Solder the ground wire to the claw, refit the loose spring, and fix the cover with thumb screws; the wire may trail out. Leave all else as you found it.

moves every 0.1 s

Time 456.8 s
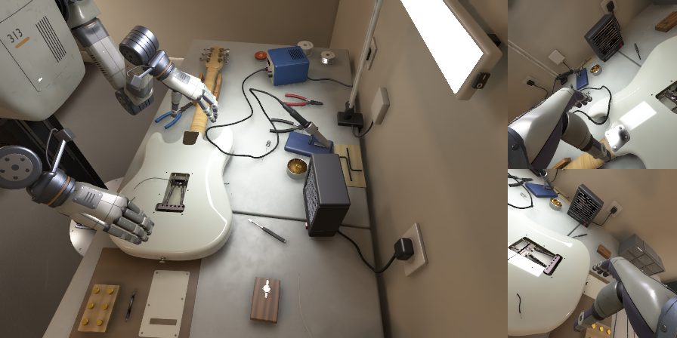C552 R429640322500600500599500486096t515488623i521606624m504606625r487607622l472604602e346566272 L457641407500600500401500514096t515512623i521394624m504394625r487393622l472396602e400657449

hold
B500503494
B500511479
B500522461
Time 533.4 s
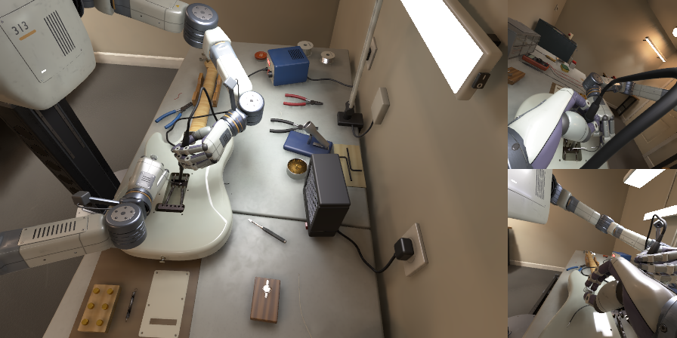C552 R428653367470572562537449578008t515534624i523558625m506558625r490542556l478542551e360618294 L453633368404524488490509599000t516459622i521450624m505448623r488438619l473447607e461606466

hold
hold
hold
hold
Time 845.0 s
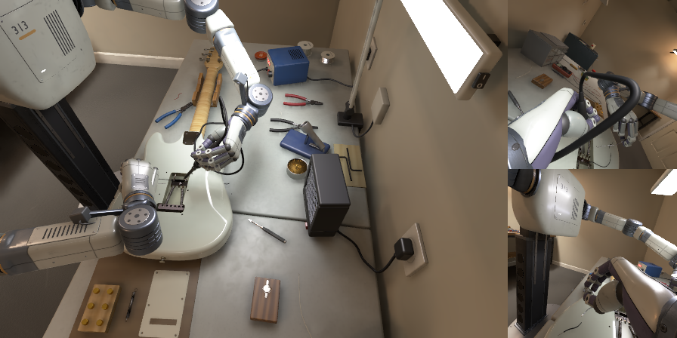C552 R422643354450572548509450586009t516533624i524557626m506556625r490543555l478542551e369614295 L466632363408523468468502595000t514451621i521450624m504451623r487441620l472453608e464593466

hold
hold
hold
hold
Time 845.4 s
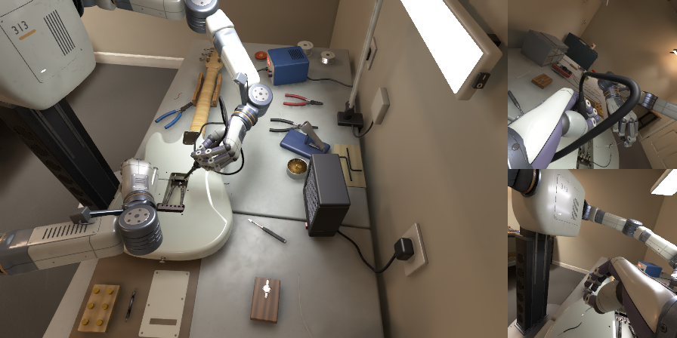C552 R422643354450572548509450586009t516533624i524557626m506557625r490543555l478542551e369614295 L466632363408523468468502595000t514451621i521450624m504451623r487441620l472453608e464593466

hold
hold
hold
hold
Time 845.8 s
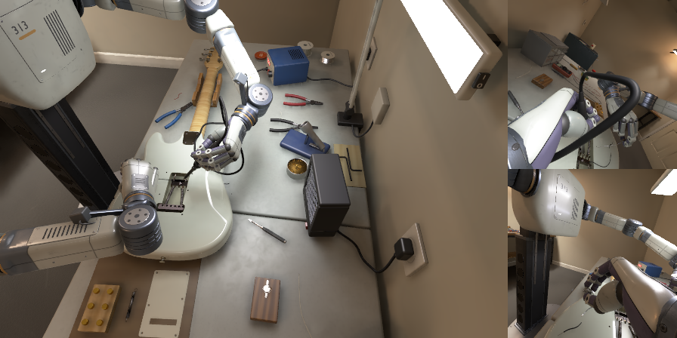C552 R422643354450572548509450586009t516533624i524557626m506557625r490543555l478542551e369614295 L466632363408523468468502595000t514451621i521450624m504451623r487441620l472453608e464593466

hold
hold
hold
hold
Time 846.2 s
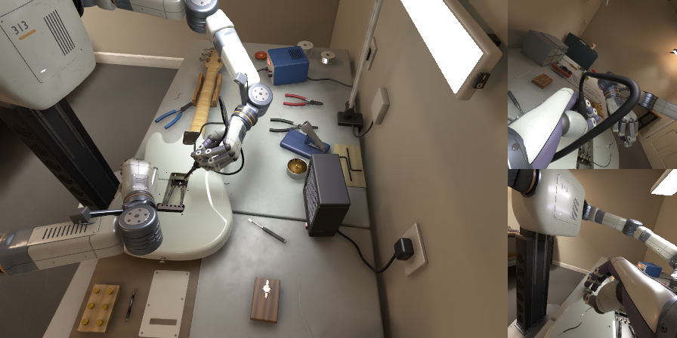C552 R422643354450572548509450586009t516533624i524557626m506557625r490543555l478542551e369614295 L466632363408523468468502595000t514451621i521450624m504451623r487441620l472453608e464593466

hold
hold
hold
hold
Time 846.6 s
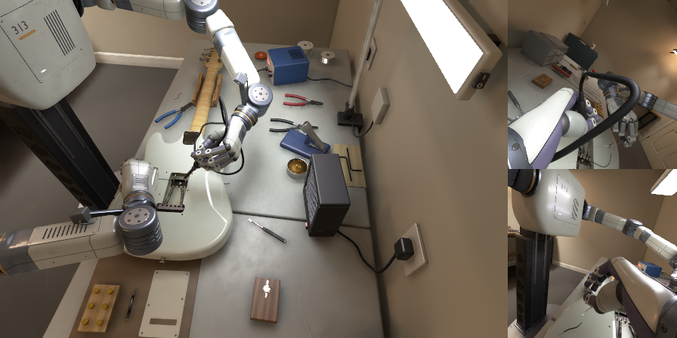C552 R422643354450572548509450586009t516533624i524557626m506557625r490543555l478542551e369614295 L466632363408523468468502595000t514451621i521450624m504451623r487441620l472453608e464593466

hold
hold
hold
hold
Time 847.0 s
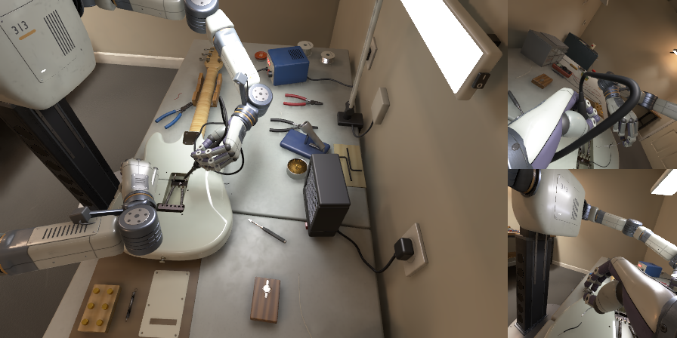C552 R422643354450572548509450586009t516533624i524557626m506557625r490543555l478542551e369614295 L466632363408523468468502595000t514451621i521450624m504451623r487441620l472453608e464593466

hold
hold
hold
hold
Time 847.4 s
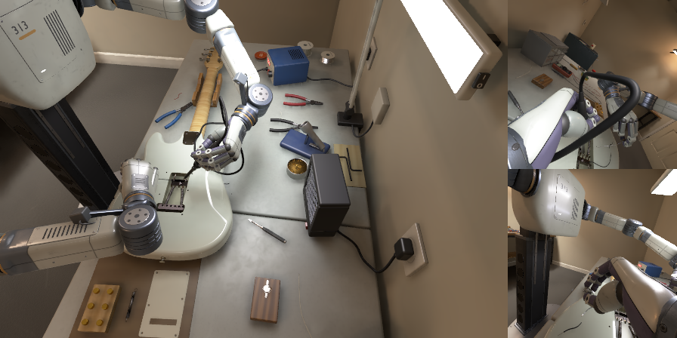C552 R422643354450572548509450586009t516533624i524557626m506557625r490543555l478542551e369614295 L466632363408523468468502595000t514451621i521450624m504451623r487441620l472453608e464593466

hold
hold
hold
hold
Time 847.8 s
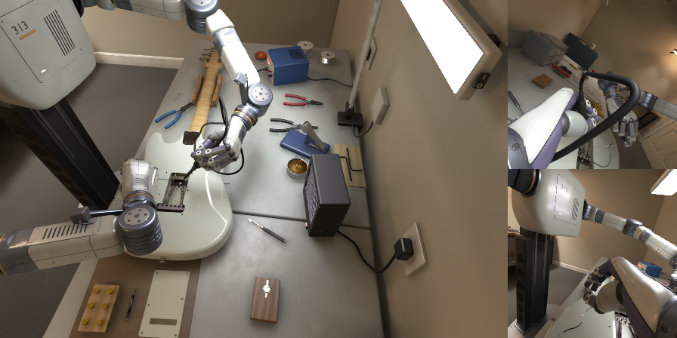C552 R422643354450572548509450586009t516533624i524557626m506557625r490543555l478542551e369614295 L466632363408523468468502595000t514451621i521450624m504451623r487441620l472453608e464593466

hold
hold
hold
hold
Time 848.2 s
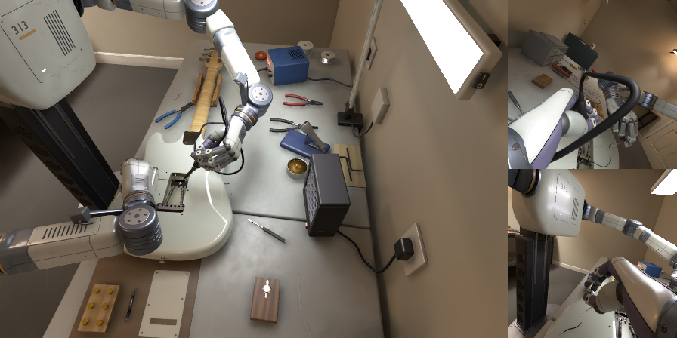C552 R422643354450572548509450586009t516533624i524557626m506557625r490543555l478542551e369614295 L466632363408523468468502595000t514451621i521450624m504451623r487441620l472453608e464593466

hold
hold
hold
hold
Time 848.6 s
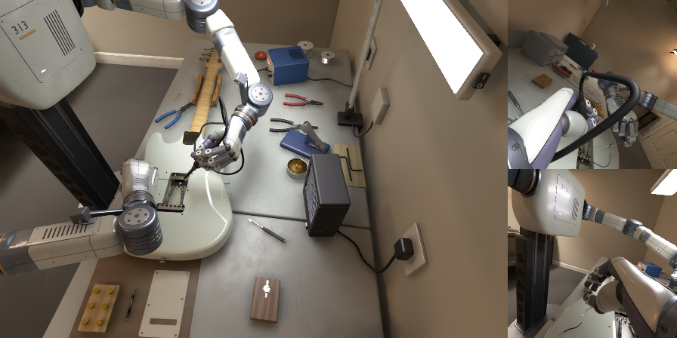C552 R422643354450572548509450586009t516533624i524557626m506557625r490543555l478542551e369614295 L466632363408523468468502595000t514451621i521450624m504451623r487441620l472453608e464593466

hold
hold
hold
hold
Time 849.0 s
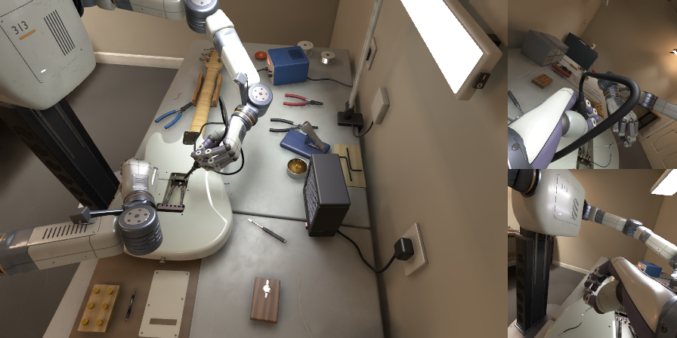C552 R422643354450572548509450586009t516533624i524557626m506557625r490543555l478542551e369614295 L466632363408523468468502595000t514451621i521450624m504451623r487441620l472453608e464593466

hold
Ll502500499
hold
hold
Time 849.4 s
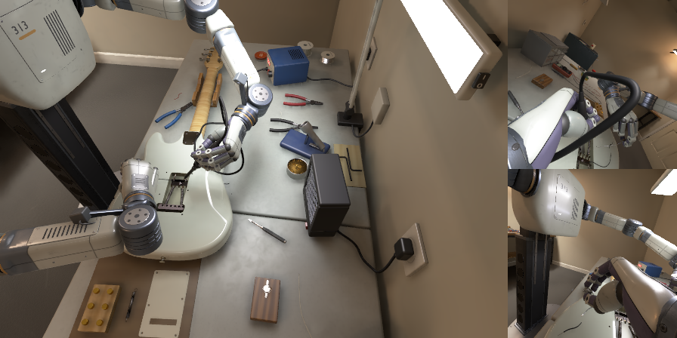C552 R422643354450572548509450586009t516533624i524557626m506557625r490543555l478542551e369614295 L466632363408523468468502595000t514451621i521450624m504451623r487441620l472453608e464593466

Ll502501500
hold
hold
hold
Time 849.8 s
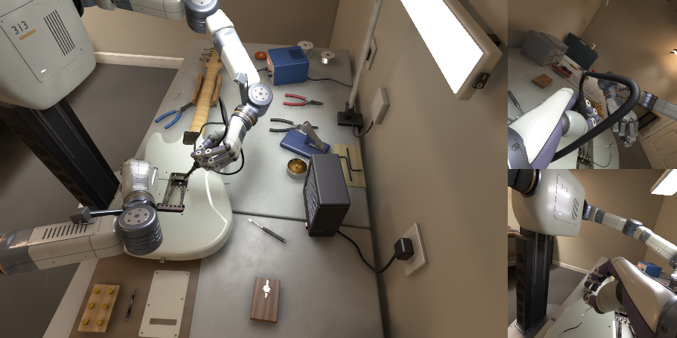C552 R422643354450572548509450586009t516533624i524557626m506557625r490543555l478542551e369614295 L466632363408523468468502595000t514451621i521450624m504451623r487441620l472453608e464593466

hold
hold
hold
Ll501500500
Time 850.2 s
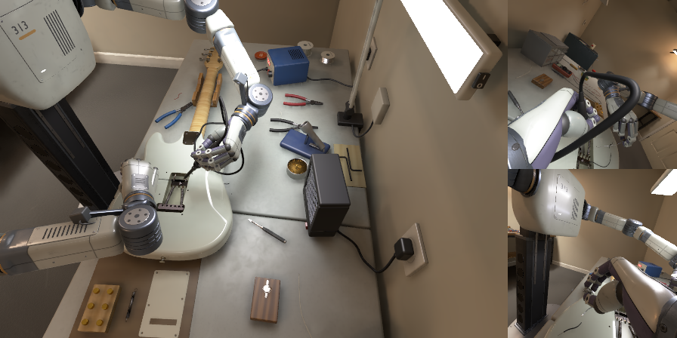C552 R422643354450572548509450586009t516533624i524557626m506557625r490543555l478542551e369614295 L466632363408523468468502595000t514451621i521450624m504451623r487441620l472453608e464593466

Rt500510497i498493497m500495498
hold
hold
hold
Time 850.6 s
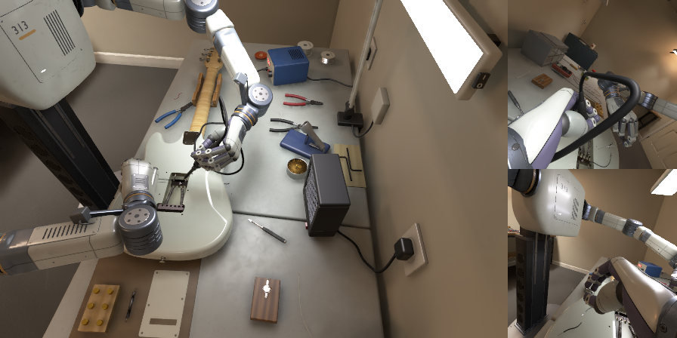C552 R422643354450572548509450586009t515533624i524556625m506557625r490543555l478542551e369614295 L466632363408523468468502595000t514451621i521450624m504451623r487441620l472453608e464593466

hold
hold
hold
hold
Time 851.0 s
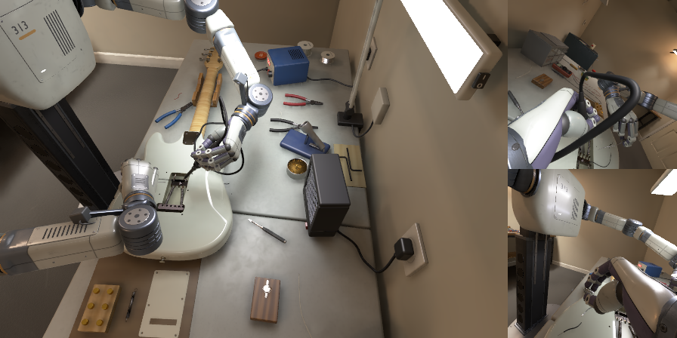C552 R422643354450572548509450586009t515533624i524556625m506557625r490543555l478542551e369614295 L466632363408523468468502595000t514451621i521450624m504451623r487441620l472453608e464593466

hold
hold
hold
hold
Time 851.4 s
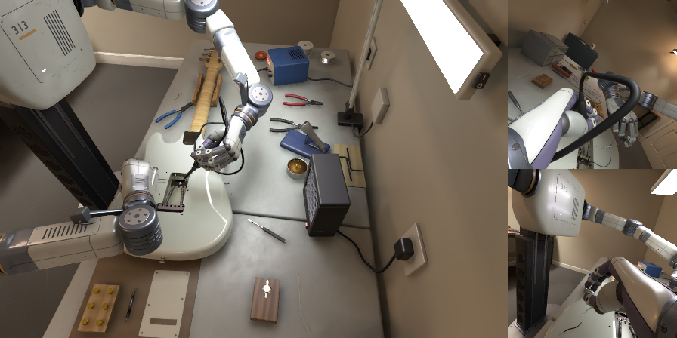C552 R422643354450572547509450586009t515533624i524556625m506557625r490543555l478542551e369614295 L466632363408523468468502595000t514451621i521450624m504451623r487441620l472453608e464593466

hold
hold
hold
hold
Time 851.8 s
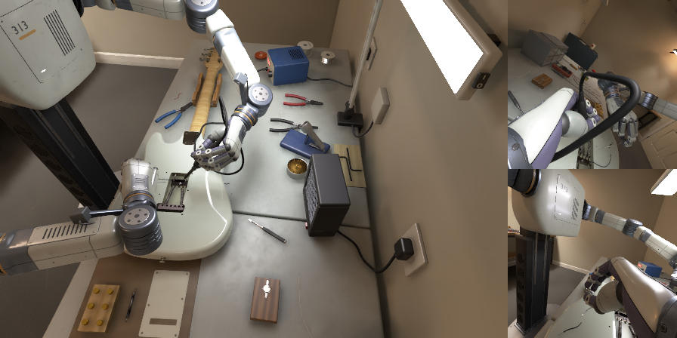C552 R422643354450572548509450586009t515533624i524556625m506557625r490543555l478542551e369614295 L466632363408523468468502595000t514451621i521450624m504451623r487441620l472453608e464593466

hold
hold
hold
hold
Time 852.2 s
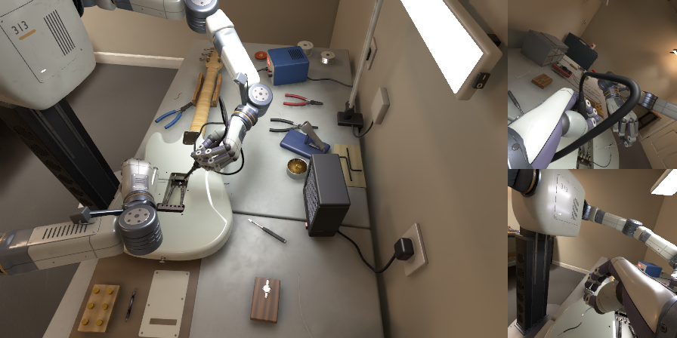C552 R422643354450572548509450586009t515533624i524556625m506557625r490543555l478542551e369614295 L466632363408523468468502595000t514451621i521450624m504451623r487441620l472453608e464593466

Rt502511497i499494498
hold
hold
hold
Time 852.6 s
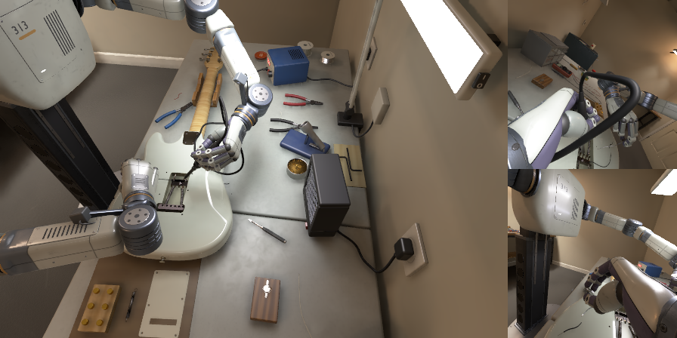C552 R422643354450572548509450586009t515533624i524556626m506557625r490543555l478542551e369614295 L466632363408523468468502595000t514451621i521450624m504451623r487441620l472453608e464593466

hold
hold
hold
hold
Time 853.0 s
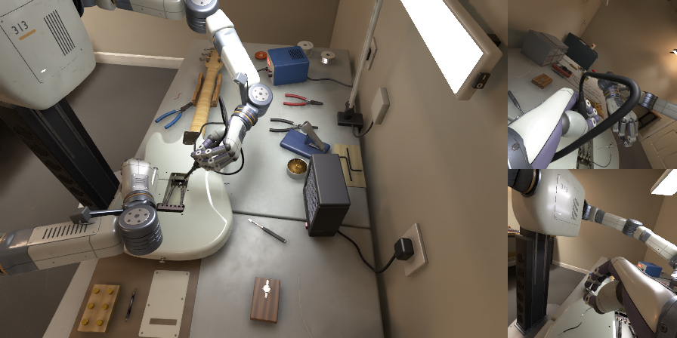C552 R422643354450572548509450586009t515533624i524556626m506557625r490543555l478542551e369614295 L466632363408523468468502595000t514451621i521450624m504451623r487441620l472453608e464593466

hold
hold
hold
hold
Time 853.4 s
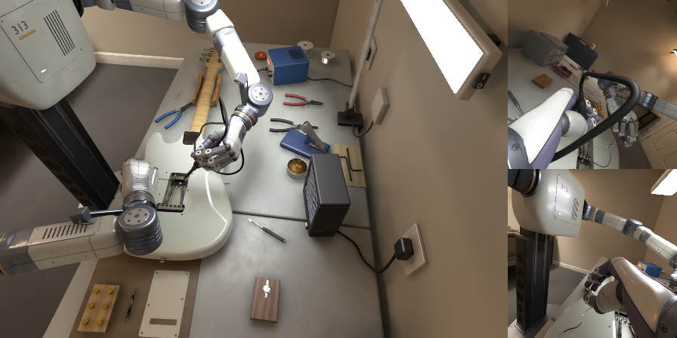C552 R422643354450572548509450586009t515533624i524556626m506557625r490543555l478542551e369614295 L466632363408523468468502595000t514451621i521450624m504451623r487441620l472453608e464593466

hold
hold
hold
hold
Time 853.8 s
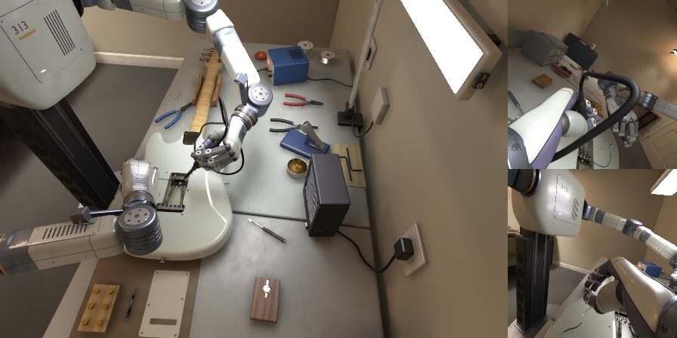C552 R422643354450572547509450586009t515533624i524556626m506557625r490543555l478542551e369614295 L466632363408523468468502595000t514451621i521450624m504451623r487441620l472453608e464593466

hold
hold
hold
hold
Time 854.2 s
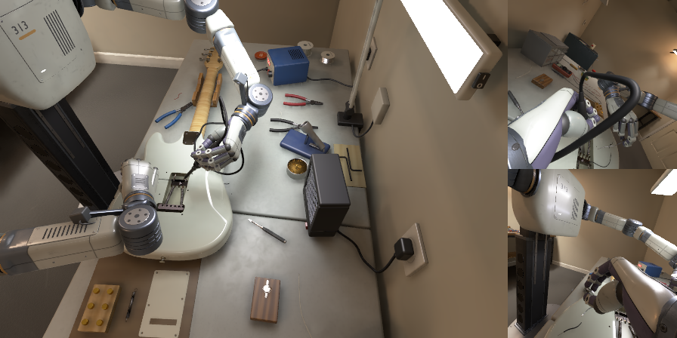C552 R422643354450572548509450586009t515533624i524556626m506557625r490543555l478542551e369614295 L466632363408523468468502595000t514451621i521450624m504451623r487441620l472453608e464593466

hold
hold
hold
hold
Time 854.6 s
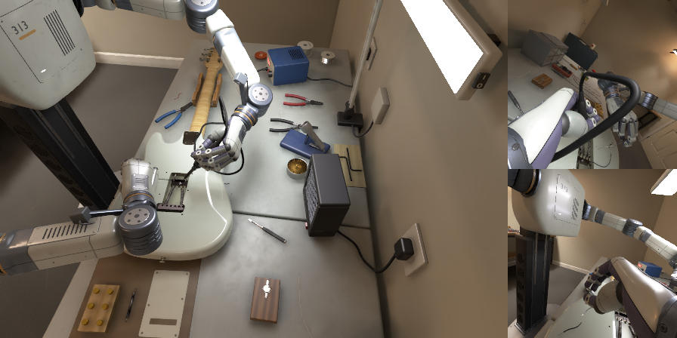C552 R422643354450572547509450586009t515533624i524556626m506557625r490543555l478542551e369614295 L466632363408523468468502595000t514451621i521450624m504451623r487441620l472453608e464593466

hold
hold
hold
hold
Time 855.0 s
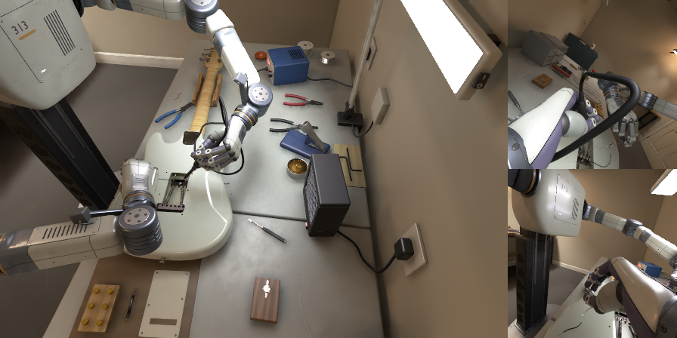C552 R422643354450572548509450586009t515533624i524556626m506557625r490543555l478542551e369614295 L466632363408523468468502595000t514451621i521450624m504451623r487441620l472453608e464593466

hold
hold
R503505504
R507510508 Ll502500500
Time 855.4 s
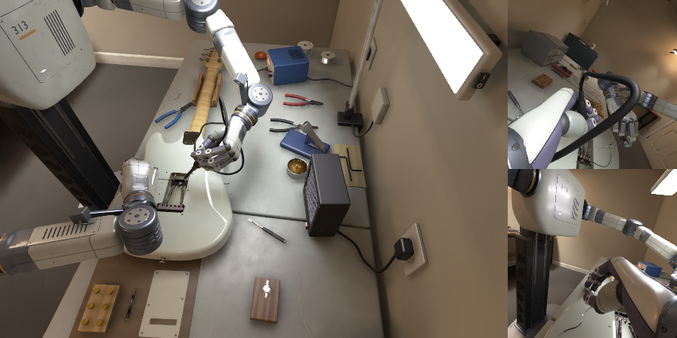C552 R422644354450572548509450586009t515533624i524556626m506557625r490543555l478542551e370614295 L466632363408523468468502595000t514451621i521450624m504451623r487441620l472453608e464593466

R509514511
R510514511
R508512508
R506509505
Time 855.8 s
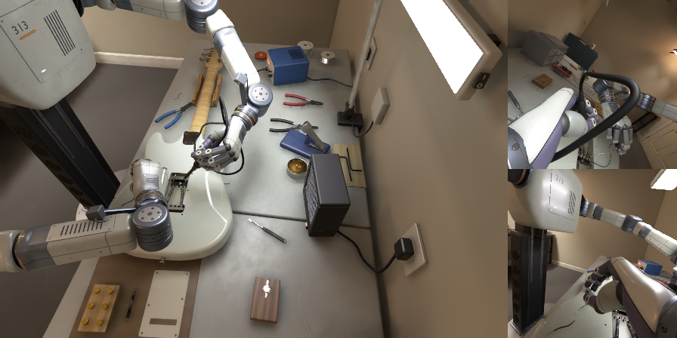C552 R426649358450572548509450586009t515533624i524556626m506557625r490543555l478542551e373618298 L466632363408523468468502595000t514451621i521450624m504451623r487441620l472453608e464593466

R504506502
R503505502
R503505502
R503505502
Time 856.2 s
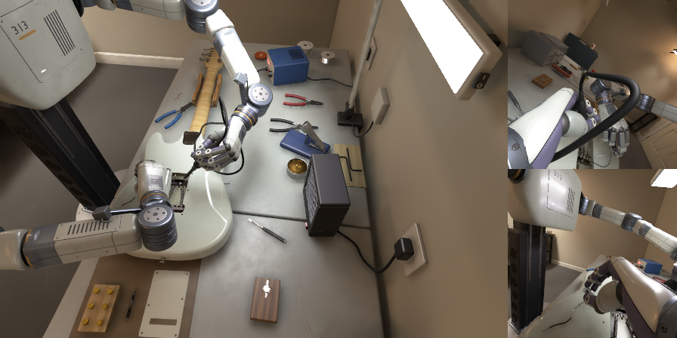C552 R427651359450572547509450586009t515533624i524556626m506557625r490543555l478542551e375619300 L466632363408523468468502595000t514451621i521450624m504451623r487441620l472453608e464593466

hold
Ri499495498m500494497
hold
hold
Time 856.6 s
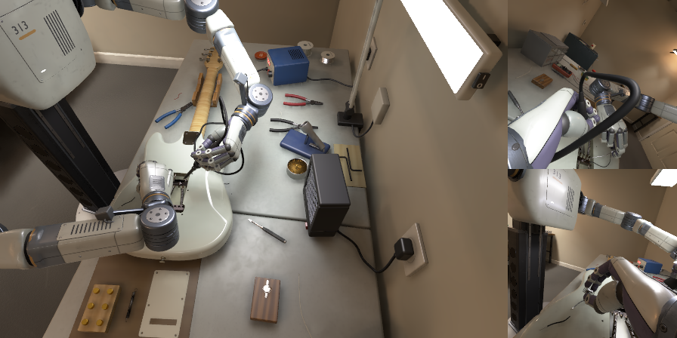C552 R428652359450572548509450586009t515533624i524557625m506556625r490543555l478542551e375619300 L466632363408523468468502595000t514451621i521450624m504451623r487441620l472453608e464593466

R500500500
R501501501
hold
R501500501 Ll501500500
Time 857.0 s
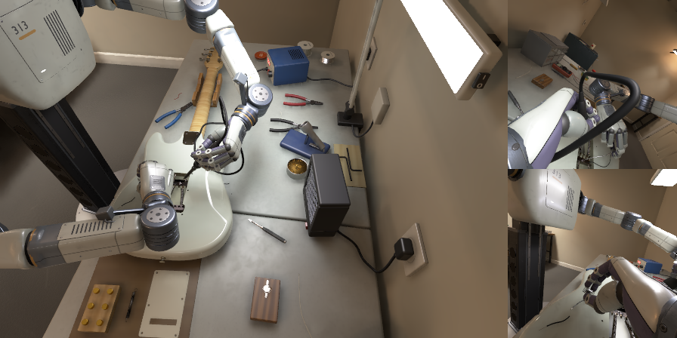C552 R428652360450572548509450586009t515533624i524557625m506556625r490543555l478542551e376619300 L466632363408523468468502595000t514451621i521450624m504451623r487441620l472453608e464593466

R500500501e502497499
R500499502
hold
hold
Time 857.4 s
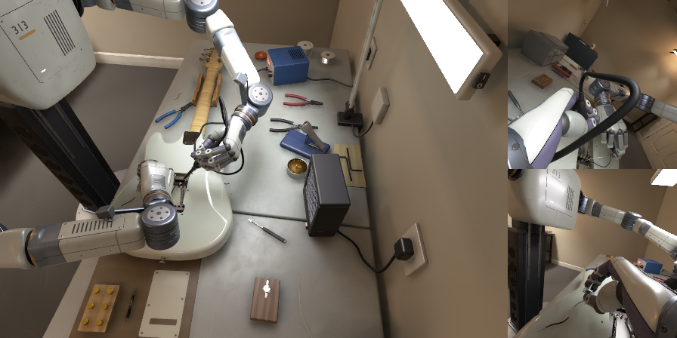C552 R428652360450572547509450586009t515533624i524557625m506556625r490543555l478542551e376619300 L466632363408523468468502595000t514451621i521450624m504451623r487441620l472453608e464593466

R500500500
hold
hold
hold
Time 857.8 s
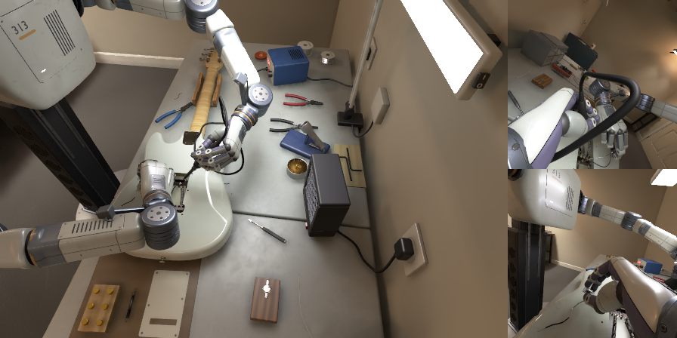C552 R428652360450572547509450586009t515533624i524557625m506556625r490543555l478542551e376619300 L466632363408523468468502595000t514451621i521450624m504451623r487441620l472453608e464593466

hold
R500500501
hold
hold
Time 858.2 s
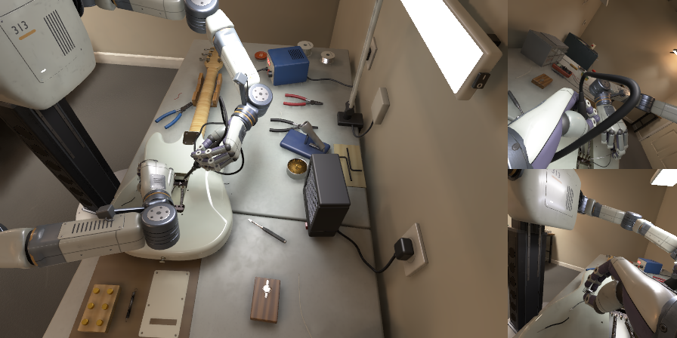C552 R428652360450572547509450586009t515533624i524557625m506556625r490543555l478542551e376619300 L466632363408523468468502595000t514451621i521450624m504451623r487441620l472453608e464593466

R500500501
hold
R500500501
R500500501
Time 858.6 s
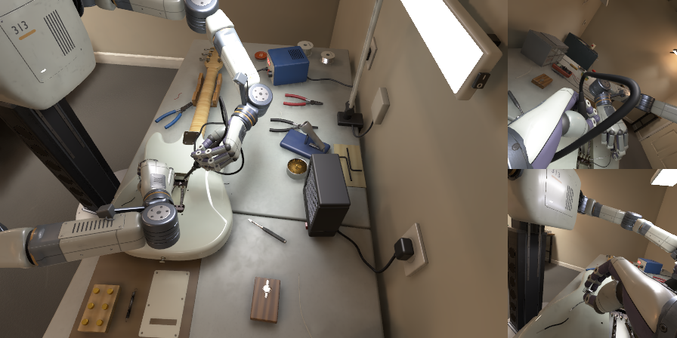C552 R428652361450572547509450586009t515533624i524557625m506556625r490543555l478542551e376619300 L466632363408523468468502595000t514451621i521450624m504451623r487441620l472453608e464593466

hold
hold
hold
hold
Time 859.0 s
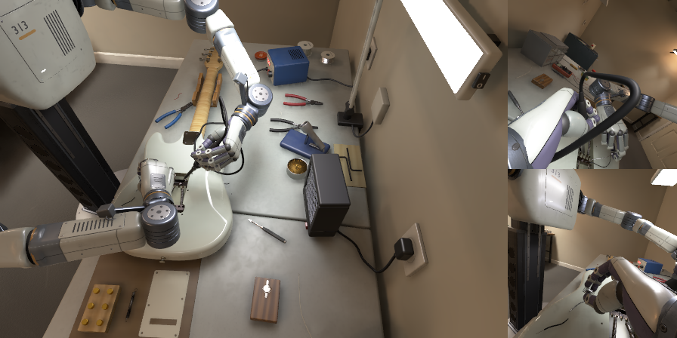C552 R428652361450572547509450586009t516533624i524557625m506556625r490543555l478542551e376619300 L466632363408523468468502595000t514451621i521450624m504451623r487441620l472453608e464593466

R500500498 L498504501
R499499497 L495508501
R499499495 L494510501
R498498496 L495509500
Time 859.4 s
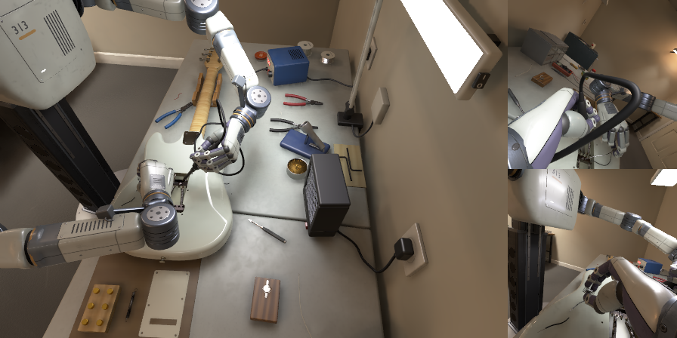C552 R428652360450572547509450586009t516533624i524557625m506556625r490543555l478542551e376618300 L464634363408523468468502595000t514451621i521450624m504451623r487441620l472453608e464595466

R496495496 L496507500
R494493497 L497506500
R493492497 L498504501
R493493497 L499503501
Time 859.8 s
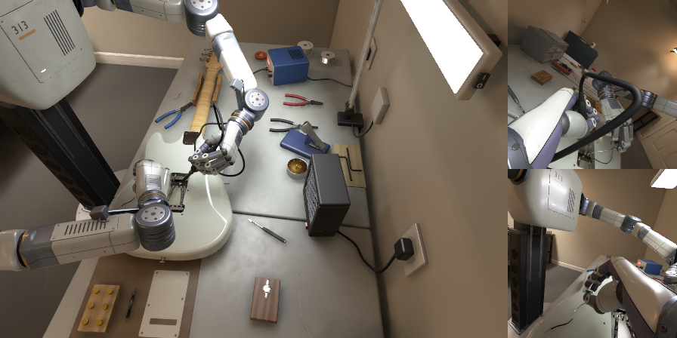C552 R426650359450572548509450586009t516533624i524557625m506556625r490543555l478542551e374617298 L463637363408523469468502595000t514451621i521450624m504451623r487441620l472453608e464596466

R495495498 L500502500
hold
hold
hold
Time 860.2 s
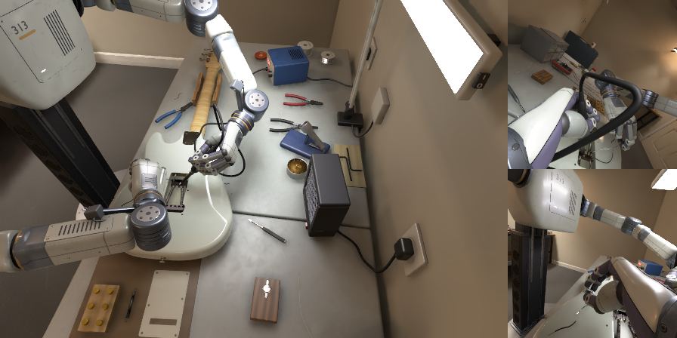C552 R425648358450572548509450586009t516533624i524557625m506556625r490543555l478542551e372617298 L463637363408523468468502595000t514451621i521450624m504451623r487441620l472453608e464596466

hold
L499500500
hold
L500501500
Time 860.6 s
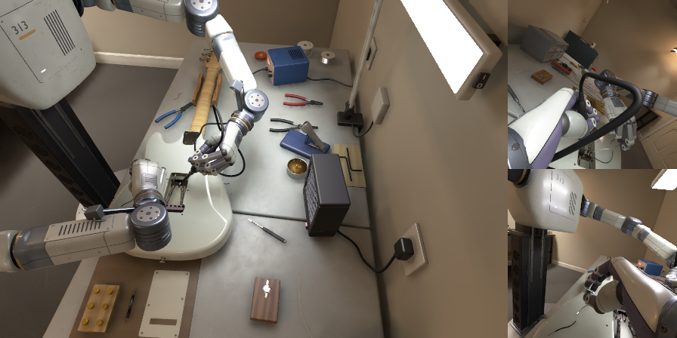C552 R425648358450572548509450586009t516533624i524557625m506556625r490543555l478542551e373617298 L463637363408523469468502595000t514451621i521450624m504451623r487441620l472453608e464596466

L500501500
hold
hold
hold
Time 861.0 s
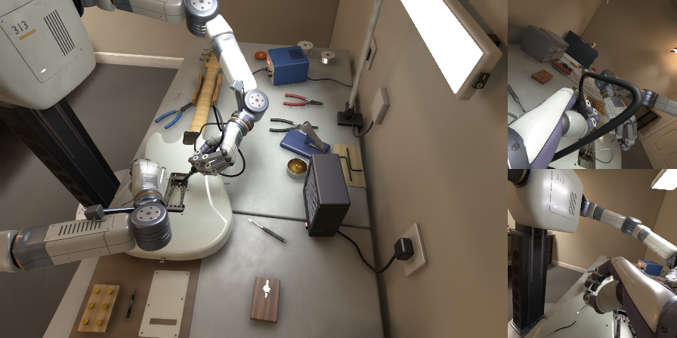C552 R425648358450572547509450586009t516533624i524557625m506556625r490543555l478542551e373617298 L463637363408523468468502595000t514451621i521450624m504451623r487441620l472453608e464596466

hold
hold
hold
hold
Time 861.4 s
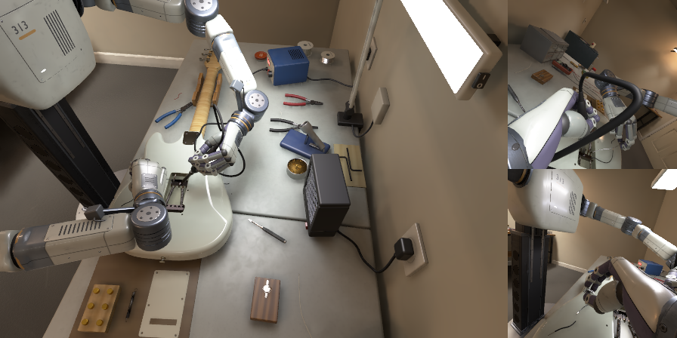C552 R425648358450572547509450586009t516533624i524557625m506556625r490543555l478542551e373617298 L463637363408523468468502595000t514451621i521450624m504451623r487441620l472453608e464596466

hold
hold
hold
hold
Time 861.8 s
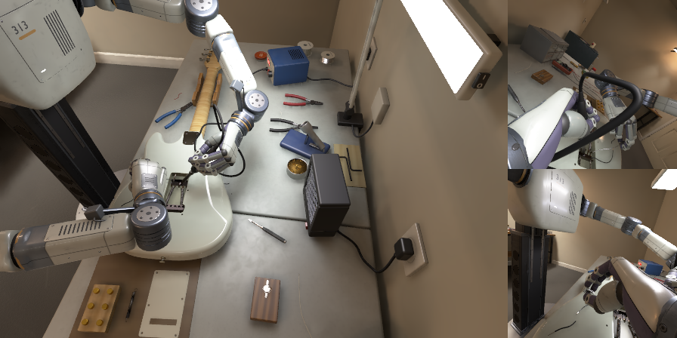C552 R425648358450572547509450586009t516533624i524557625m506556625r490543555l478542551e373617298 L463637363408523468468502595000t514451621i521450624m504451623r487441620l472453608e464596466

hold
hold
hold
hold
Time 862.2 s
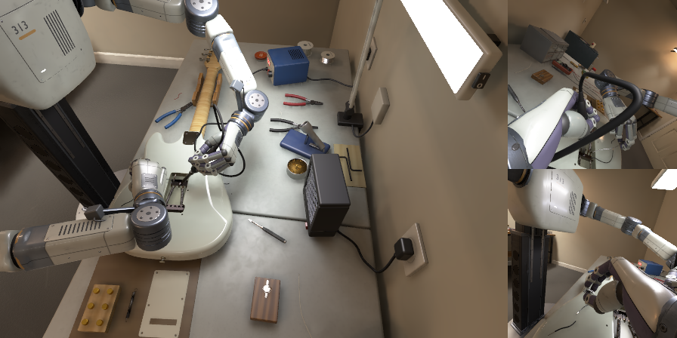C552 R425648358450572547509450586009t516533624i524557625m506556625r490543555l478542551e373617298 L463637363408523468468502595000t514451621i521450624m504451623r487441620l472453608e464596466

hold
hold
hold
hold
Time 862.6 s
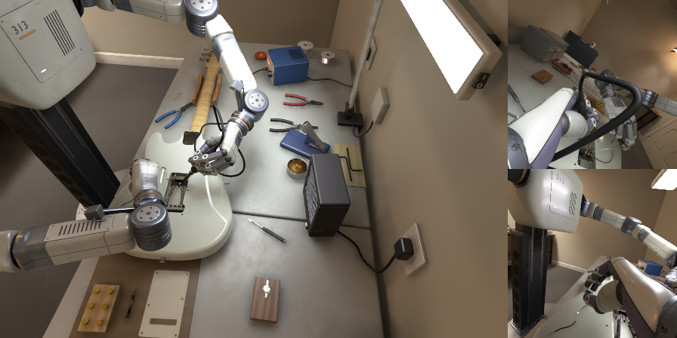C552 R425648358450572547509450586009t516533624i524557625m506556625r490543555l478542551e373617298 L463637363408523468468502595000t514451621i521450624m504451623r487441620l472453608e464596466

hold
hold
hold
hold
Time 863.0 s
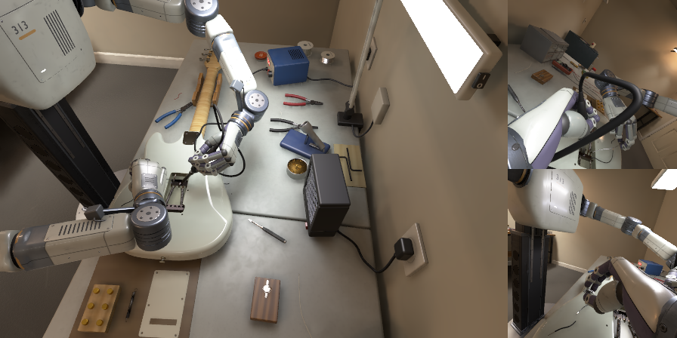C552 R425648358450572547509450586009t516533624i524557625m506556625r490543555l478542551e373617298 L463637363408523468468502595000t514451621i521450624m504451623r487441620l472453608e464596466

hold
hold
hold
hold
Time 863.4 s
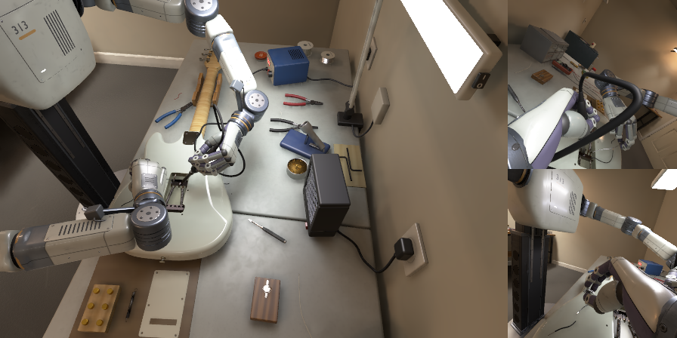C552 R425648358450572547509450586009t516533624i524557625m506556625r490543555l478542551e373617298 L463637363408523468468502595000t514451621i521450624m504451623r487441620l472453608e464596466

hold
hold
hold
hold
